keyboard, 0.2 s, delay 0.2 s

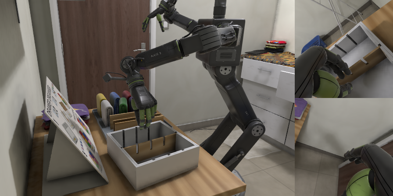R 40 63 1504, 0 100 0, -100 0 -7, 96, tips 15 -12 123, 21 106 124, 4 106 125, -13 107 122, -28 104 102. L -20 361 761, 4 100 0, -47 2 88, 13, tips 15 -33 124, 24 -61 125, 6 -61 126, -10 -40 65, -22 -39 57. Base. Camera 488, 0 32 95, 100 0 0

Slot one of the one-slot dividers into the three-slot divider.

L> a10 f2 w46 e2
